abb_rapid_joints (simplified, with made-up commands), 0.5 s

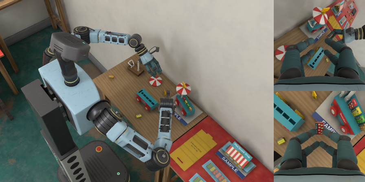R joints 28 58 -45 115 57 -65 92, 472 -202 82, 33 28 -90, 68 -73 3, 14, tips 19 -15 130, 19 15 131, -19 6 127, -19 -6 127. L joints 69 32 -75 87 99 -51 95, 540 -32 206, 13 -74 -66, -66 -56 50, 26, tips 19 21 131, 19 -21 131, -19 -21 131, -19 21 131. Torso joints 720. Base. Camera -230 -840 1578, 35 46 -81, 78 -63 -2
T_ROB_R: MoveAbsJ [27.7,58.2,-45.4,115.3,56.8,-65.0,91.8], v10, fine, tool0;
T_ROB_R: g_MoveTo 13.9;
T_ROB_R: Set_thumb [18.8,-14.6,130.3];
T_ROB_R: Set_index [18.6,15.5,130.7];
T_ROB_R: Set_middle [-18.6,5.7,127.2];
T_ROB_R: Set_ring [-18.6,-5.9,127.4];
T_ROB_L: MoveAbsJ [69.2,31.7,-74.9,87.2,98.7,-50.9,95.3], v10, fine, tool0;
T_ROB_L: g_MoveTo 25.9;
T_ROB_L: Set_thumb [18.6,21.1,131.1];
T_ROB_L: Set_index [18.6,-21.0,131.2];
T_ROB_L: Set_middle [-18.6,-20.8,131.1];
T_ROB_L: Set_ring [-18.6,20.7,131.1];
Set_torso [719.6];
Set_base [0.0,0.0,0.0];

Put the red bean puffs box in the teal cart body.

T_ROB_R: MoveAbsJ [20.6,52.4,-44.2,120.9,40.3,-46.0,103.7], v200, fine, tool0;
T_ROB_R: g_MoveTo 0.5;
T_ROB_R: Set_thumb [18.8,-1.9,125.5];
T_ROB_R: Set_index [18.6,-3.9,121.7];
T_ROB_R: Set_middle [-18.6,-2.5,122.7];
T_ROB_R: Set_ring [-18.6,2.6,122.9];
T_ROB_L: MoveAbsJ [69.2,31.8,-74.9,87.3,98.7,-50.8,95.3], v10, fine, tool0;
T_ROB_L: Set_thumb [18.6,21.4,131.6];
T_ROB_L: Set_index [18.6,-20.9,131.4];
T_ROB_L: Set_middle [-18.6,-21.4,131.1];
T_ROB_L: Set_ring [-18.6,21.1,131.2];
Set_base [0.0,0.1,0.0];
